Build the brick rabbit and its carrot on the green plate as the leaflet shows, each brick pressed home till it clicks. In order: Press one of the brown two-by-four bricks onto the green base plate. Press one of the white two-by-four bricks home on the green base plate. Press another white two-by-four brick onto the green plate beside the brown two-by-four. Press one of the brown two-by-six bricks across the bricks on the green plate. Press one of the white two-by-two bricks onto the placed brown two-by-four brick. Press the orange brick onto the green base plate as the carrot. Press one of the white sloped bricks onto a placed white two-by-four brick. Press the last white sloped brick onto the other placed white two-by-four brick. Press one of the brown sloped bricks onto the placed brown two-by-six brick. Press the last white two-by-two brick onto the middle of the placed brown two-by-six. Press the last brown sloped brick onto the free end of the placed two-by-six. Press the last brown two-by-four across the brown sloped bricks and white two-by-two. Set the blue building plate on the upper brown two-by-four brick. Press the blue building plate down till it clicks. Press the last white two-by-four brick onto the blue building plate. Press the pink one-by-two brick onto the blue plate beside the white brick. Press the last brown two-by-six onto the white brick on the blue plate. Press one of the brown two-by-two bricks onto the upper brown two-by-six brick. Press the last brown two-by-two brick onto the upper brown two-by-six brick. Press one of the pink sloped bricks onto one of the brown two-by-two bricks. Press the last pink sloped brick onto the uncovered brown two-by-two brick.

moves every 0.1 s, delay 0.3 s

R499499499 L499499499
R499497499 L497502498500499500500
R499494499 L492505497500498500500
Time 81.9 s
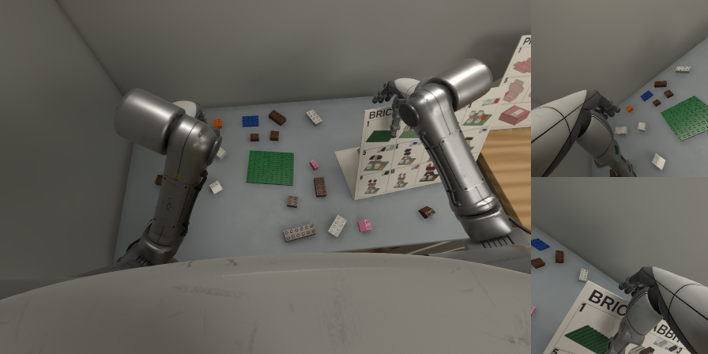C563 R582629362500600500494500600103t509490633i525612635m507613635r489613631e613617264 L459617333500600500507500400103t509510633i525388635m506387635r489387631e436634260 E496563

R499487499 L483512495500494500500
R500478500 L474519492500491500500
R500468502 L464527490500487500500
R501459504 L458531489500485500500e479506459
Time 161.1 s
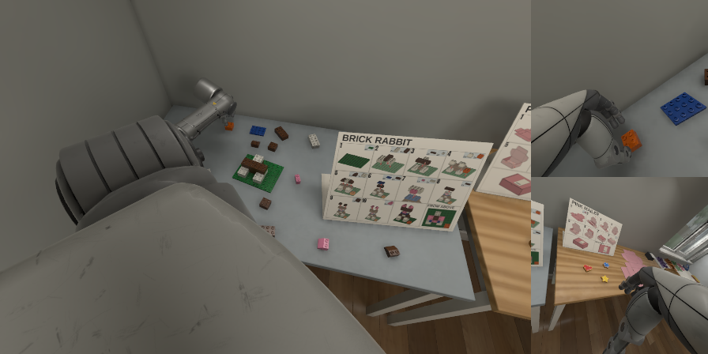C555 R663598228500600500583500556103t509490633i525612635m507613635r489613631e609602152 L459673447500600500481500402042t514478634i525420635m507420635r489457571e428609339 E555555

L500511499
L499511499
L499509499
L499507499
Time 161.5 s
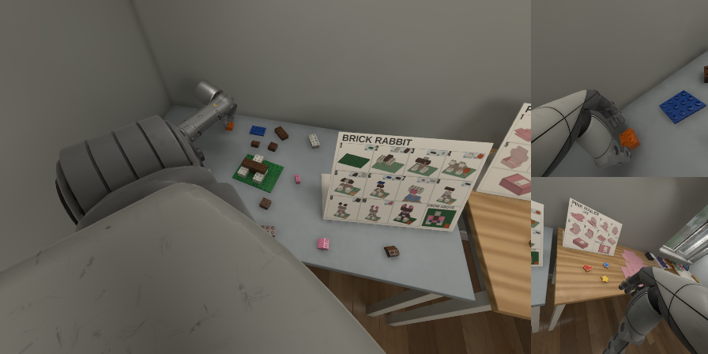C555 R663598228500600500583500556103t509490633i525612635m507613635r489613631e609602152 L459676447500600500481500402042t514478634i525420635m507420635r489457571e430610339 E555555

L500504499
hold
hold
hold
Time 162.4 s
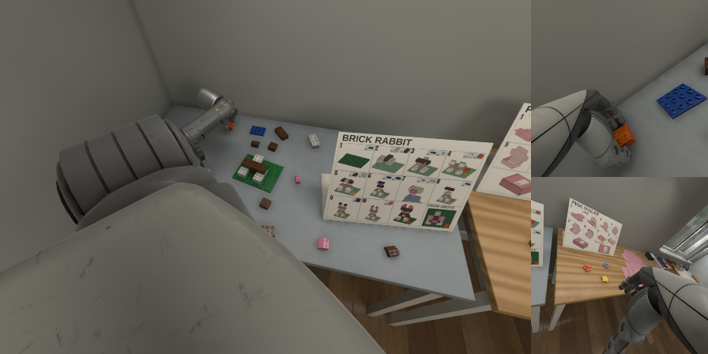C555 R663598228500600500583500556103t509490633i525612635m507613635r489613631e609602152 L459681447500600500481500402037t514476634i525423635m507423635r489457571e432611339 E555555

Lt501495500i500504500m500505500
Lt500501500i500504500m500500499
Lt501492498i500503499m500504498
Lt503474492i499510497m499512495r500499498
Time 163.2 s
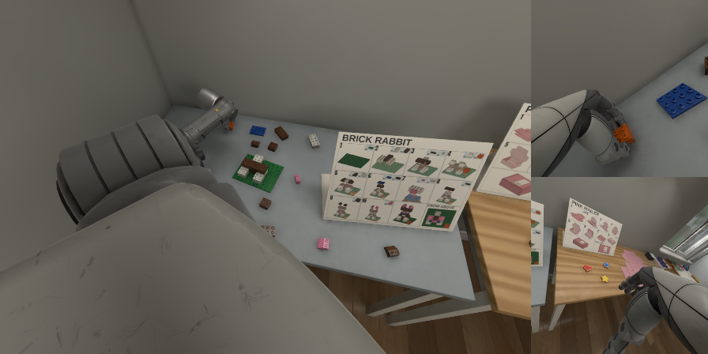C555 R663598228500600500583500556103t509490633i525612635m507613635r489613631e609602152 L459681447500600500481500402026t515471634i526428635m507429635r489456570e432611339 E555555

L499499499t505458480r500500497
Lt505458480r500499497
Lt505458480r500499497
L500496499t505458480r500499497
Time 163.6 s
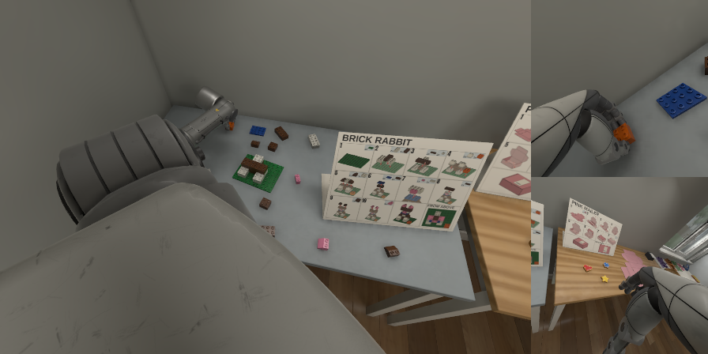C555 R663598228500600500583500556103t509490633i525612635m507613635r489613631e609602152 L459681447500600500481500402025t515470634i527429635m509428635r489456566e432611339 E555555

L500493499t505458480
L500488498t505458480r500499498
L501482497t506458480
L504477491t506458480r500498499
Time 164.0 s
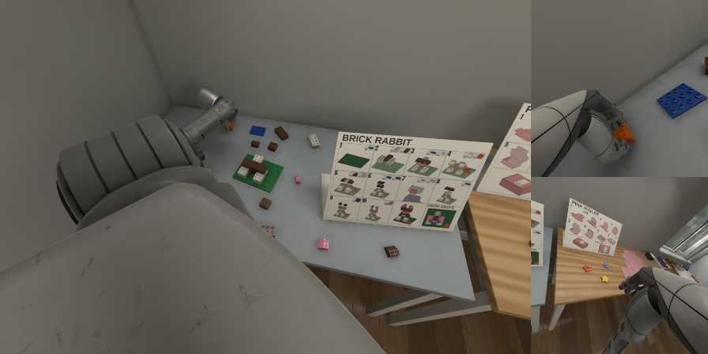C555 R663598228500600500583500556103t509490633i525612635m507613635r489613631e609602152 L459680447500600500481500402025t515470634i527429635m509428635r489455562e432611339 E555555

L508477483500501500500t506458480
L514480472500502500500t506458480e480502483
L520485461500504500500t506458480e480506477
L524489453500504499500t506458480m496524489
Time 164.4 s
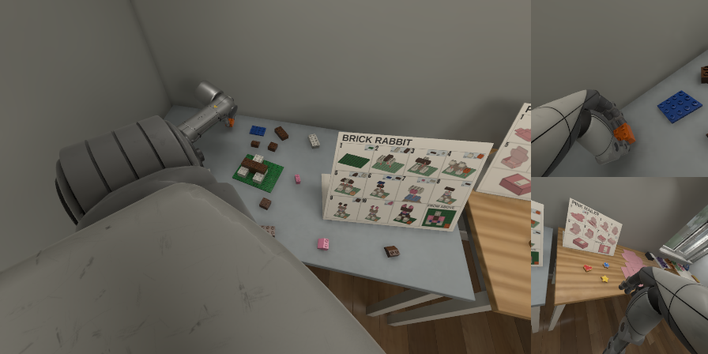C555 R663598228500600500583500556103t509490633i525612635m507613635r489613631e609602152 L460673444500600500481500402025t515470634i527429635m509428635r489453560e428611337 E555555

L526491450500505499500t506458480
L527491449499505499500t506458480
L527492449499505500500t506458480m499523489
L527492449499505500500t506458480
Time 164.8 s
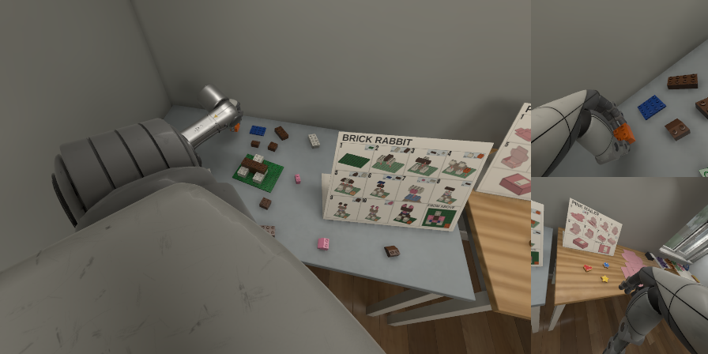C555 R663598228500600500583500556103t509490633i525612635m507613635r489613631e610601152 L469667429500600501476501403025t515470634i527429635m507428635r489453560e421613328 E555555

L527492449499505500500t506458480
L527492449499505499500t506458480
L527492450499504499500t506458480
L527492449499504500500t506458480
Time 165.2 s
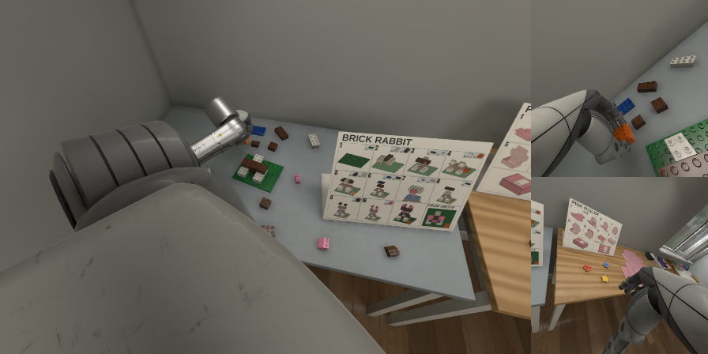C555 R663598228500600500583500556103t509490633i525612635m507613635r489613631e610601152 L481664406500600501469501405025t515470634i527429635m508429635r489453560e416619314 E555555

L527492449499505500500t507458480
L526493451499505500500t507458480e503507482
L524495453499505500500t507458480
L521501460499504500500t507458480
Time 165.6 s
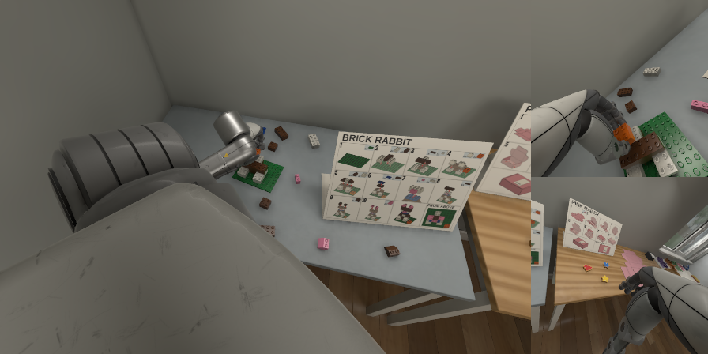C555 R663598228500600500583500556103t509490633i525612635m507613635r489613631e610601153 L490661389500600501464501407025t515470634i527429635m508429635r489453560e417622306 E555555

L516510470499503499500t507458480
L510519482t507458480
L504527491t507458480
L501530497t507458480
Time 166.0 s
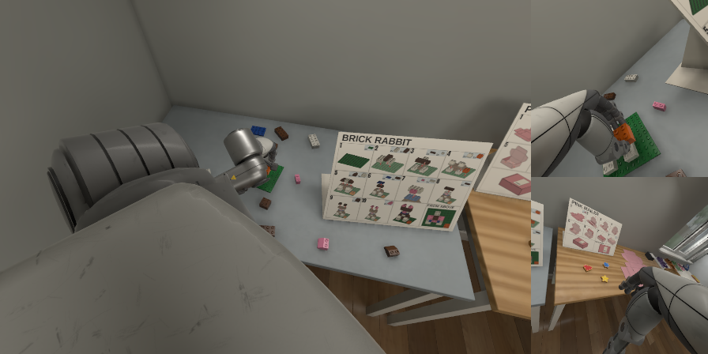C555 R663598228500600500583500556103t509490633i525612635m507613635r489613631e609602153 L500661370500600501459501409025t515470634i527429635m508429635r489453560e419626297 E555555

L499528499500501500500t507458480
L499522499t507458480
L499515499t507458480
L499508499t507458480
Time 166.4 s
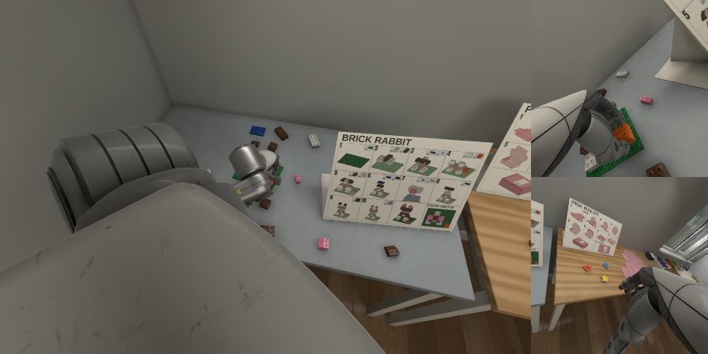C555 R663598228500600500583500556103t509490633i525612635m507613635r489613631e609602153 L502671368500600500458500409025t515470634i527429635m508429635r489453560e421628292 E555555

Lt507458480
L499500500t507458480
Lt507458480
Lt507458480
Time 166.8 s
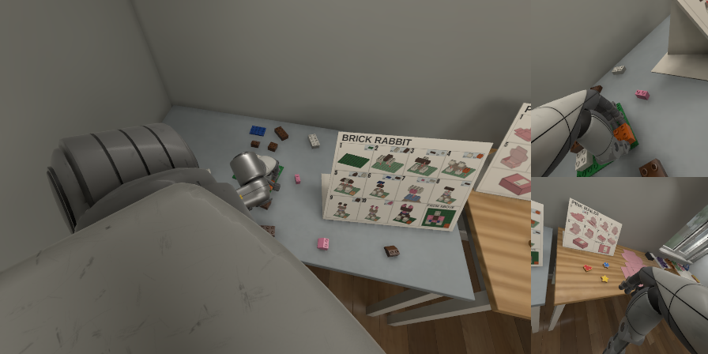C555 R663598228500600500583500556103t509490633i525612635m507613635r489613631e609602153 L502677368500600500457500410025t515470634i527429635m508429635r489453560e421629290 E555555

Lt507458480
Lt508458480
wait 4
L498500500
hold
hold
hold
L499502500500499500500
L498504499500498500500
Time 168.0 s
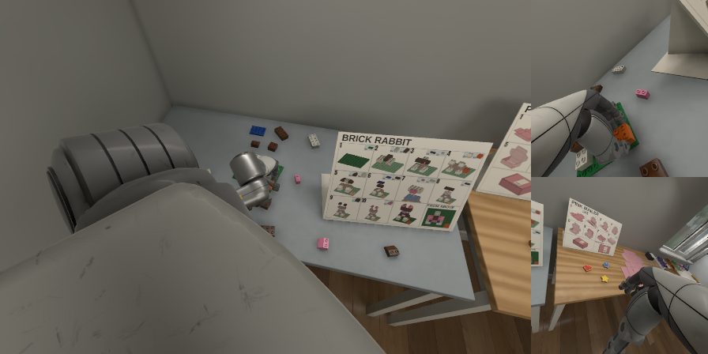C555 R663598228500600500583500556103t509490633i525612635m507613635r489613631e609602153 L501677368500600500457500410025t515470634i527429635m508429635r489453560e421629290 E555555

L498504499
L498503499
L499501500
L499500501
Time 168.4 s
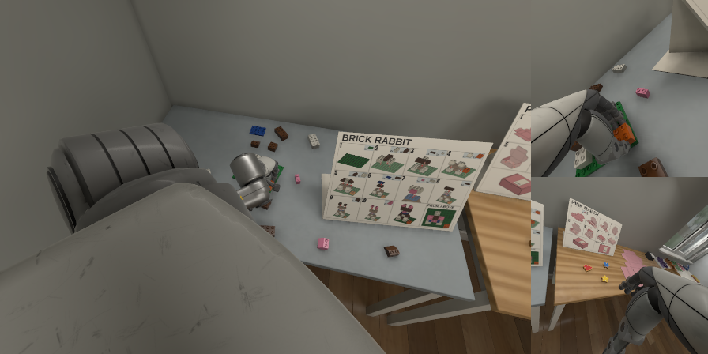C555 R663598228500600500583500556103t509490633i525612635m507613635r489613631e609602153 L501678368500600500459500409025t515470634i527429635m508429635r489453560e422629289 E555555

L501500501
L501500499
L500500497
L497500497
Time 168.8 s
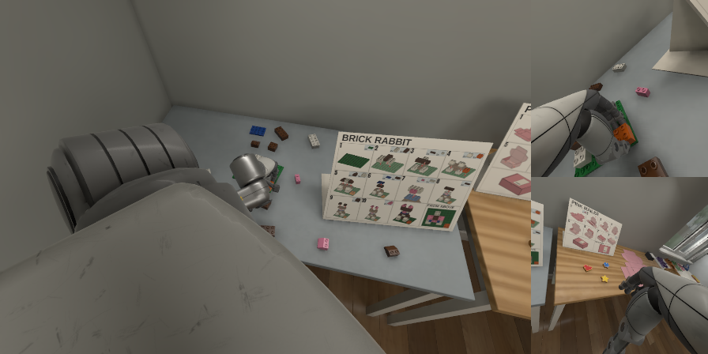C555 R663598228500600500583500556103t509490633i525612635m507613635r489613631e609602153 L501679368500600500459500409025t515470634i527429635m508429635r489453560e422629289 E555555

L497500499
L497500501
L499503501
L500505500
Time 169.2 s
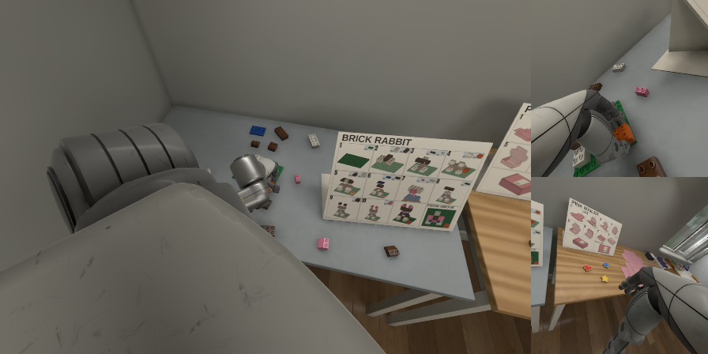C555 R663598228500600500583500556103t509490633i525612635m507613635r489613631e609602153 L501679368500600500459500409025t515470634i527429635m508429635r489453560e422629289 E555555

L500507500
L500509500
L500508500
hold
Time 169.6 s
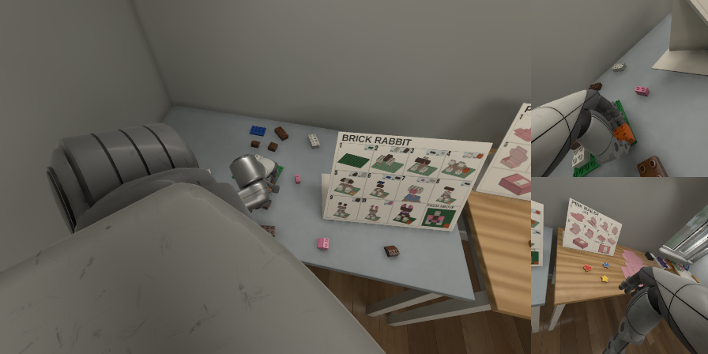C555 R664598228500600500583500556103t509490633i525612635m507613635r489613631e609602153 L501680368500600500459500409025t515470634i527429635m508429635r489453560e422629289 E555555

L500505500
L500504500
L500503499t509456479m497522490
L500501499
hold
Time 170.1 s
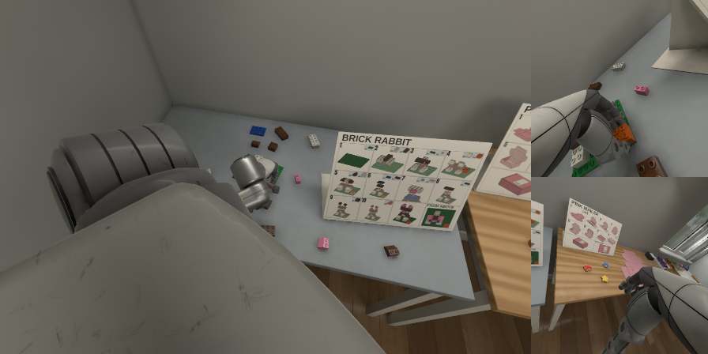C555 R664598228500600500583500556103t509490633i525612635m507613635r489613631e610602153 L501680369500600500459500409025t515470634i527430635m508429635r489453560e423629289 E555555

hold
hold
Lt505476493i498511497m500511496
L499501500t500501500i500501500m500501500
Li500499500m500499500
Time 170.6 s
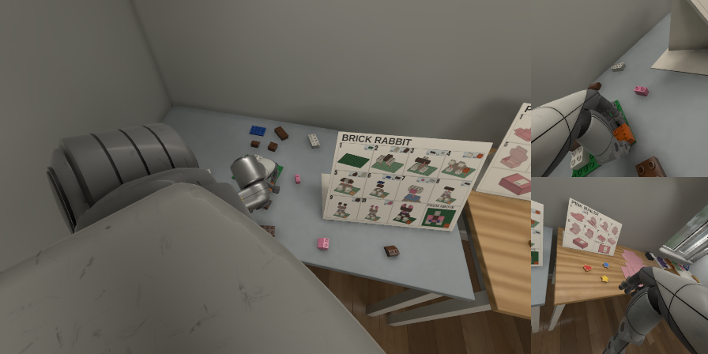C555 R663598228500600500583500556103t509490633i525612635m507613635r489613631e609602153 L501680368500600500459500409025t515470634i526429635m506429635r489453560e422629289 E555555

hold
Lt500499500i500499500m500499500
Lt500500499i500499500
Lt499504500i500495500m500496500
Lt499508500i500491500m500491500r500502505
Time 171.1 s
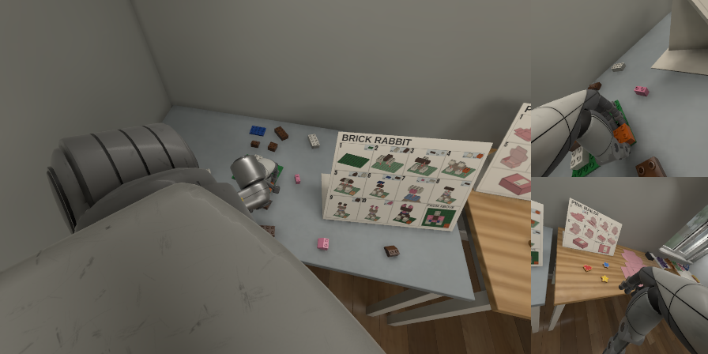C555 R663598228500600500583500556103t509490633i525612635m507613635r489613631e609602153 L501680368500600500459500409030t515473634i526427635m506427635r489453560e422629289 E555555

Lt499506500i500490500
Lt500502500i499493500m501496500r500501506
L499499500i499500500r500501506
Lt500499500i500504500m500501500
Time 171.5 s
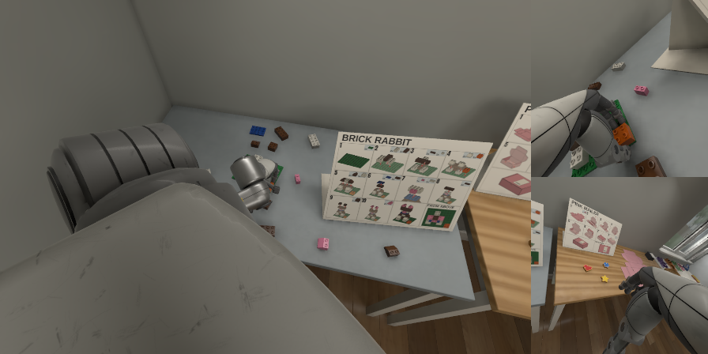C555 R663598228500600500583500556103t509490633i525612635m507613635r489613631e609602153 L501680368500600500459500409042t514478634i526420635m506421635r489454563e423629289 E555555

Lm500502500r500501503
L499498499
L499496499r500501501e498499503
L499492500e497498505
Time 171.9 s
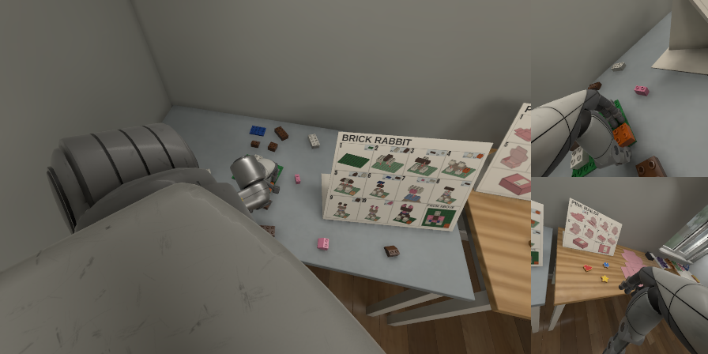C555 R663598228500600500583500556103t509490633i525612635m507613635r489613631e609602153 L501680368500600500459500409043t514479634i526419635m507419635r489456570e422629289 E555555

L499488500e498498505
L499482500e498498505
L499481500e498498506
L499484500e498498506
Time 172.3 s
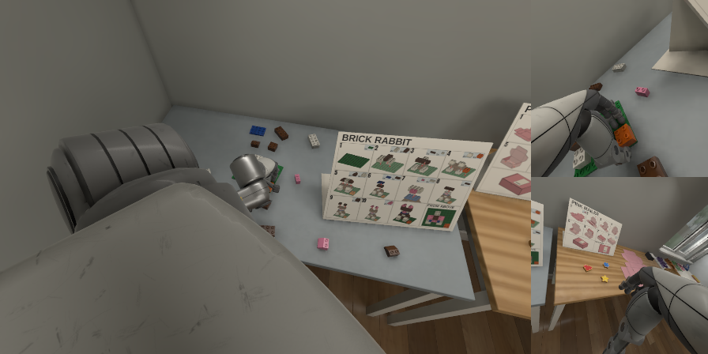C555 R663598228500600500583500556103t509490633i525612635m507613635r489613631e609602153 L501677368500600500459500409042t514479634i526420635m507420635r489457571e421629290 E555555

L500490500e499499504
L500495500e500500503
hold
hold
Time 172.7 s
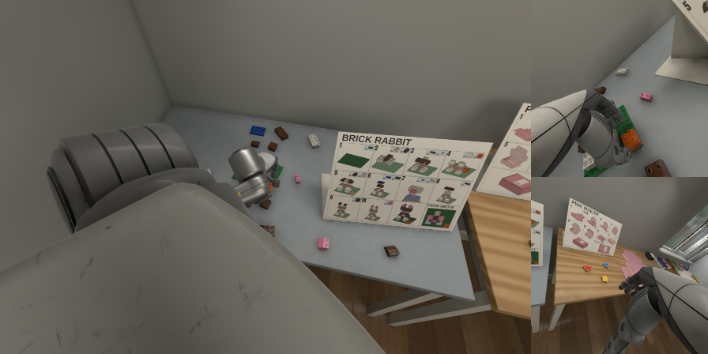C555 R663598228500600500583500556103t509490633i525612635m507613635r489613631e609602153 L501671368500600500459500409042t514479634i526420635m507420635r489457571e420628292 E555555

hold
L499497499
L499495499
L499493500
L499493500
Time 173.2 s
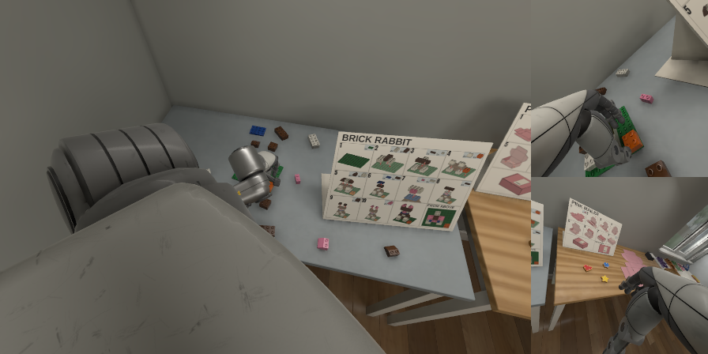C555 R663598228500600500583500556103t509490633i525612635m507613635r489613631e609602153 L501671368500600500459500409042t514479634i526420635m507420635r489457571e420628292 E555555

hold
hold
hold
Li500499501
